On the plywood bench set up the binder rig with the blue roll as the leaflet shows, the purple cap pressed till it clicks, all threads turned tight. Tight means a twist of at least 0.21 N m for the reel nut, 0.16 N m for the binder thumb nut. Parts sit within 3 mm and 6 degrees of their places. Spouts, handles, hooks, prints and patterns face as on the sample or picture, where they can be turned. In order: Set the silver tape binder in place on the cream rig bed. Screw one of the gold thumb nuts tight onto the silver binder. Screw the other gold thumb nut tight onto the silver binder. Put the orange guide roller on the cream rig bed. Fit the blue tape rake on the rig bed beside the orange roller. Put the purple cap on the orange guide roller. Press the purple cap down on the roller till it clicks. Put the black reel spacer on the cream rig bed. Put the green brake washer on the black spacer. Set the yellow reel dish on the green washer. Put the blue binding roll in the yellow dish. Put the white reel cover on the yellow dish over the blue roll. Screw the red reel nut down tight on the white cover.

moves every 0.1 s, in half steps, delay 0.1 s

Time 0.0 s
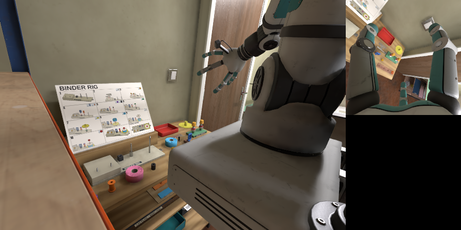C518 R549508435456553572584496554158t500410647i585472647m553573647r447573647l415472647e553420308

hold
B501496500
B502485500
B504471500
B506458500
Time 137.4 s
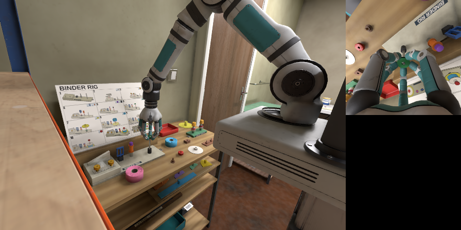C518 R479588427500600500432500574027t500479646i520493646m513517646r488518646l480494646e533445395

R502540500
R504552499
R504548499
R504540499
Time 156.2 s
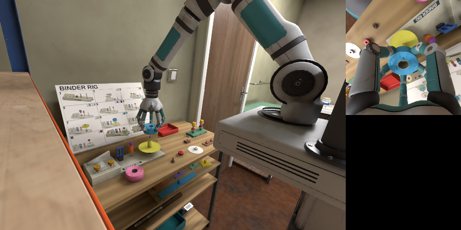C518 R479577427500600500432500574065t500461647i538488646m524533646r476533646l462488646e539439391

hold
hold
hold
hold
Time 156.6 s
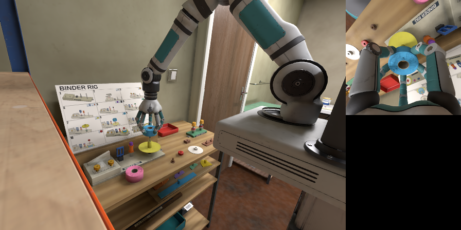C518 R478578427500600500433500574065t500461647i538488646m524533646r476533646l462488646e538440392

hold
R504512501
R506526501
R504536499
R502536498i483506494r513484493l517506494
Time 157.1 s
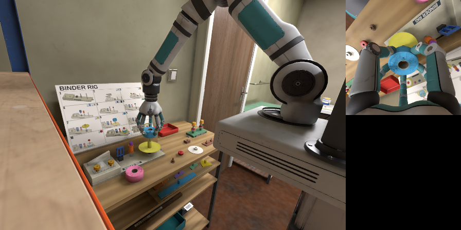C518 R479581427500600500433500574065t500461647i538488646m524533646r476533646l462488646e536442393

R502530500
R504520501
R504516501
R502512500
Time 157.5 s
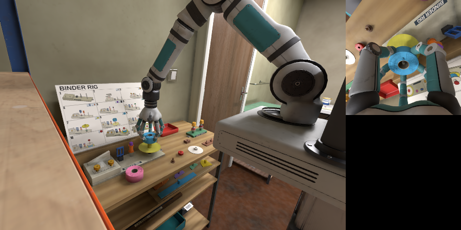C518 R479588427500600500433500574065t500461647i538488646m524533646r476533646l462488646e533445395

R502506500
hold
hold
R502514498
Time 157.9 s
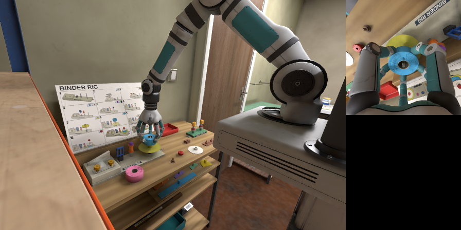C518 R478590427500600500433500574065t500461647i538488646m524533646r476533646l462488646e532447395

R502528498
R502530500
R504524501t500510497i487505496m491487495r510488495l513505496
R504512501t500503499i496502499m497496499r503496499l504502499
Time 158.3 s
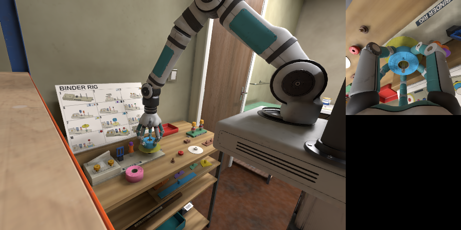C518 R478595427500600500433500574065t500461647i538488646m524533646r476533646l462488646e530450396

Rt500499500i501500500m500501500r499500500l499500500
hold
Rt500499500m500501500r500501500
Ri501500500r500501500l499500500
Rt500497500i503499500m502502500r499502500l497499500
Rt500495500i505498500m503503500r497504500l495498500
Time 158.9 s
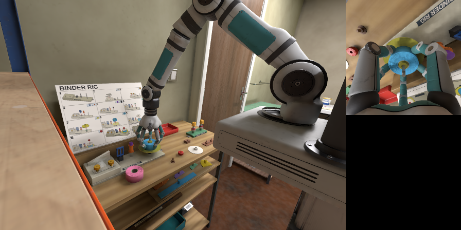C518 R479597427500600500433500574069t500459647i540488646m525535647r475535647l460488646e529451397

Ri503498500r498503500l497498500
Rm501501500r499501500
hold
R502494500
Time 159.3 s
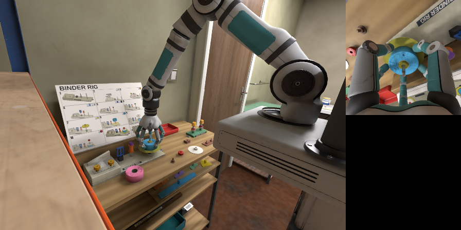C518 R479597427500600500433500574077t500454647i544486647m527538647r473538647l456486647e529451397

R502478500
R506460501t500502500i498501500m499498500r501498500l501501500
R520442504500502500500t500506500i495502500m497495500r503496500l505502500
R539438509500508500500t500509500i492503500m495493500r505493500l508503500
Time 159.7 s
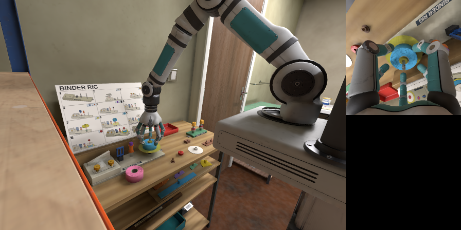C518 R479591427500600500433500574075t500455647i543486647m527537647r473537647l457486647e531448396

R570468519500514500500t500511500i490503500m494491500r506491500l510503500
R595504528500520500500t500511500i489503500m493491500r507490500l511504500
R605522531500524500500t500511500i489504500m493490500r507490500l511504500
R605524529500524500500t500506500i490503500m493491500r507491500l511503500
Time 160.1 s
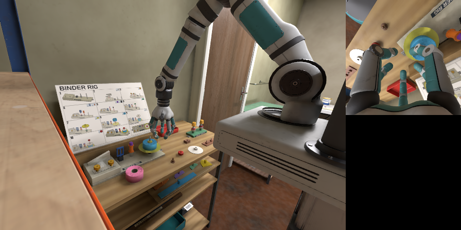C518 R495587432500600500442500582051t500468647i532490647m520528647r480527647l468490647e541440396

R605522529500524500500t500506500i495502500m496495500r504496500l505501500
R605522529500524500500t500501499i499500499m499498499r501499499l501500499
R607522530500524498500t500506498i494502497m496495497r504495497l506502497
R605522529500522498500t500502500i498500500m499499500r501498500l502501500
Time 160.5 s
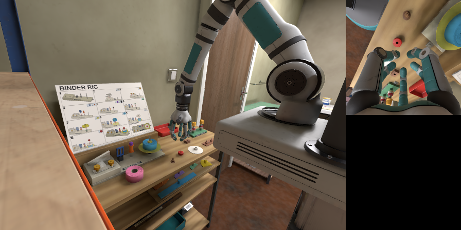C518 R518592439499600500458500591036t500474646i525492646m515521647r485521646l475492646e549439403

R601522529500520500500t500503499i496501499m497496498r503496498l504501499
R592524526500518500500t500506497i491503496m494492496r506492496l509503496
R562528518t500499501i501500501m501501501r499501501l499500501
R531530508502504498500
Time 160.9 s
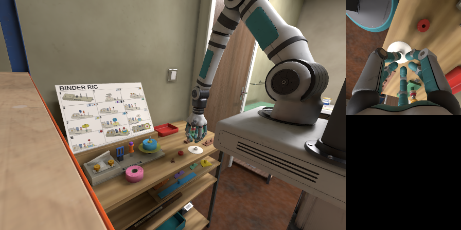C518 R539598445499600499472500596022t500479644i519494644m511515644r489515644l481494644e558440412

R510520501
hold
R502498498
hold
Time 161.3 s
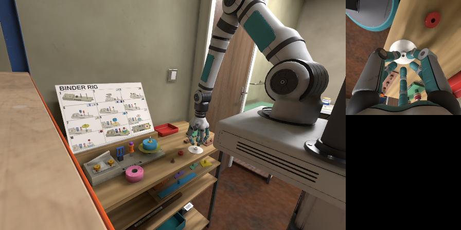C518 R541602445500600500473500596032t500476647i523492647m514520647r486519647l477493647e558443415

hold
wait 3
R500498498
hold
hold
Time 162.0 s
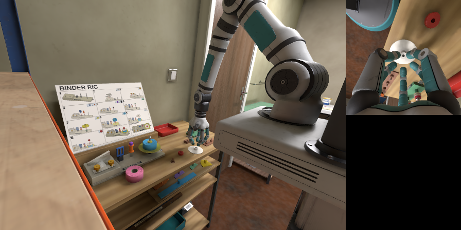C518 R541602445500600500473500596033t500476647i523492647m514520647r486520647l477493647e558443415

hold
R502510500
R502522500
R502528500
R502530498t500502500i498501500m499498500r501498500l502500500
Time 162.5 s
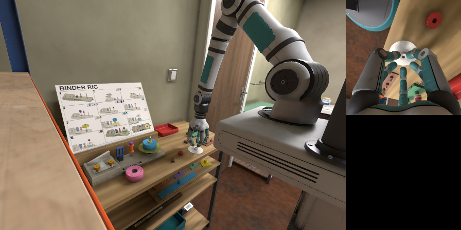C518 R541604445500600500473500596033t500476647i523492647m514520647r486520647l477493647e557445417

R502526498t500506500i495502500m497496500r503496500l505501500
R500522500
Rt500506500i495501500m497496500r503496500l505502500
R502502498t500506500i495501500m497495500r503496500l505502500
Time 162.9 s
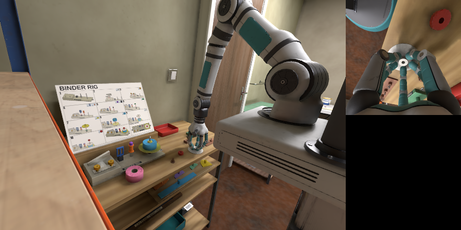C518 R541610445500600500473500596025t500480647i520494647m512517647r488517647l480493647e555450421

Rt500506500i495501500m497496500r503496500l505502500
Rt500501500i495502500m499499500r500499500l505502500
Rt500503499i498501499m498497499r502497499l502501499
Rt500507496i493502495m494492495r505492495l508502495
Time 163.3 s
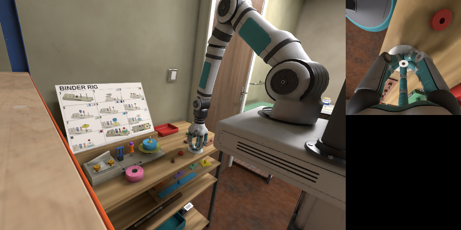C518 R541610445500600500473500596020t500484648i516495648m511515648r489515648l484495648e555450421

R502500498t500511494i488504492m491488492r509488492l513504492
R502486498t500513493i485505491m489485490r511485490l516505490
R500464498500498500500
R494438497500496500500
R484422496500492500500
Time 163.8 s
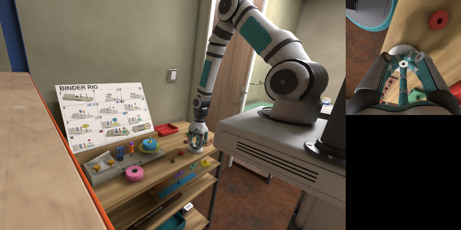C518 R541607445500600500472500596017t500485647i515495646m511514647r490514647l485495647e556447419

R465420488500486500500
R442428483500482500500
R422448476498480500500
R413464473498480500500
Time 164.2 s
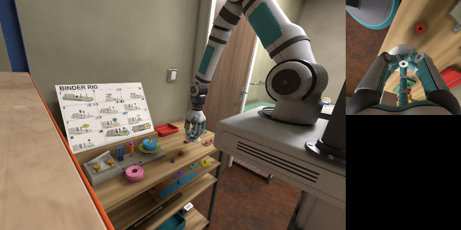C518 R533590443500600501463499593017t500485647i515495646m511513647r490514647l485495647e558436406

R409474472500480500500
R407478472500480502500
R407480470498480502500m489487490
R409478470500480502500
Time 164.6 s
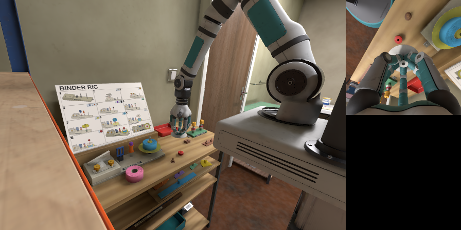C518 R512584437500600500449500586017t500485647i515495646m511513647r490514647l485495647e551435398

R409478472500482502500
R409478472500482500500
R412480475500484500500
R422484476500486502500
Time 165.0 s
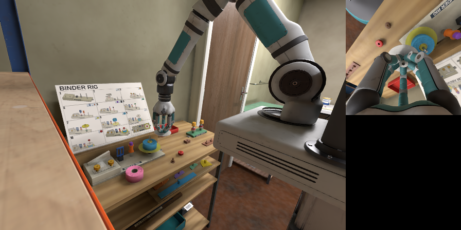C518 R491580430501600500437500578017t500485647i515495646m510513647r490514647l485495647e543437393

R450500484
R475516493i487505492m488488490
R492512499
R500502500
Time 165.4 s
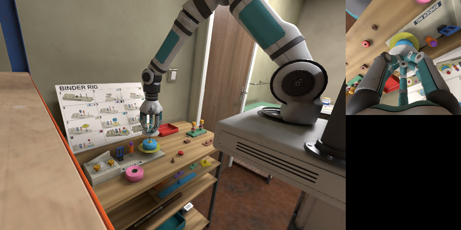C518 R479580426500600500432500574017t500485647i515495646m510514647r490514647l485495647e537441392

R504498499
hold
hold
hold
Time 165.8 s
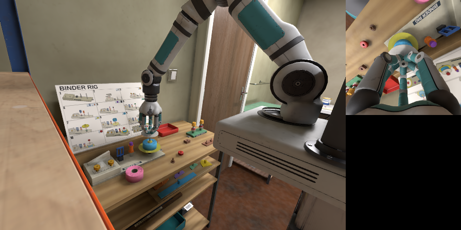C518 R478581426500600500433500574017t500485647i515495646m510514647r490514647l484495647e537441392

hold
hold
R504498501
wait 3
R504508501i487504493m488488491r511486490
R504520501
R504524501
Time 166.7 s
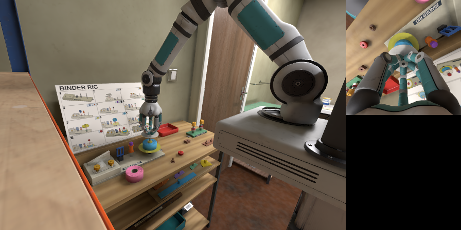C518 R479582426500600500433500574017t500485647i515495646m510514647r490514647l485495647e537442392

R502518500
R502508498
hold
hold
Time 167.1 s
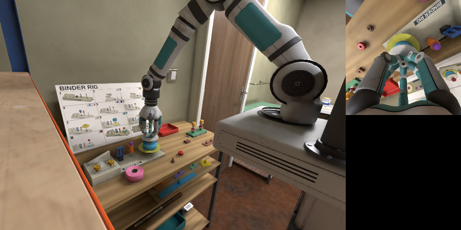C518 R479586426500600500433500574017t500485647i515495646m510514647r490514647l485495647e534444394

R504498501
R504500501
R502510500
R502520500
R502524500
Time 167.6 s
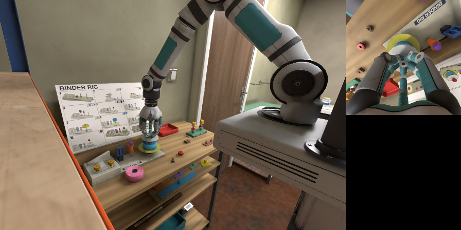C518 R479587426500600500433500574017t500485647i515495646m510514647r490514647l485495647e534444394

R502520500t500509495i490503495m491491494r508489493l512504494
Rt500503498i497501498m497497498r503496498l504502498
Rt500499500i501500500m500501500r500501500l499500500
hold
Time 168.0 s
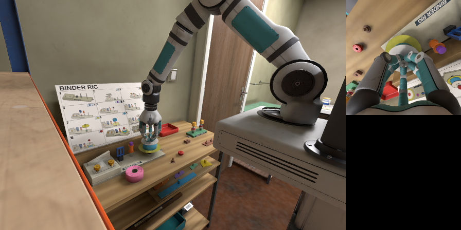C518 R479591427500600500433500574018t500485647i515495646m510514647r489514647l484495647e532447395

Rt500499500m500501500r500501500
Ri501500500m500501500r499501500l499500500
Rt500497500i503499500m502502500r498502500l497499500
Rt500494499i505498499m503504499r497504499l495498499
Rt500493499i504499500m503504499l496499499
Rt500496500i502499500m502502500l499499500
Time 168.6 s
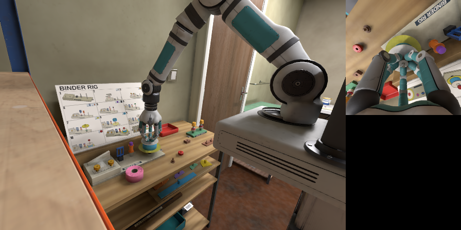C518 R479591426500600500433500574024t500481647i518494646m512517647r488517647l481494647e532447395

Rt500499500m500500501r501500500
R504494501t500501500m499499500r501499500
R504482501i499501499l501501499
R506466499500496500500t500503499i496502499m497496498r502497499l504502498
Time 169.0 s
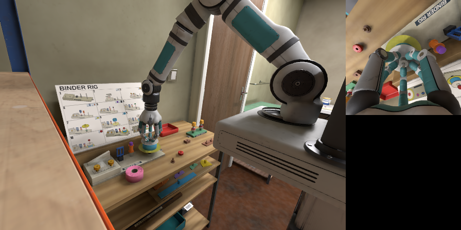C518 R479591427500600500433500574030t500477646i520493646m514519647r487519646l479493647e532447395

R520452501500484500500t500501499i499501499m499499499r500499499l501501499
R538450503500470500500t500496500i504499500m502503500r498503500l496499500
R564478506498448500500t500493501i508497501m505506501r496506501l492497501
R586512509498428500500i508497501m504506501
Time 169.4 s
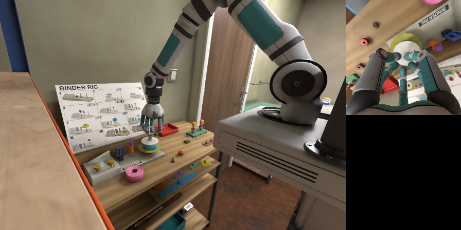C518 R483582427500600500424500565027t500478646i519494645m512517646r487517646l480494645e538440393

R594528510500418500500i505498501r497503501l495498501
R596532508502416500500
R596532508500416500500
R592534508500420498500
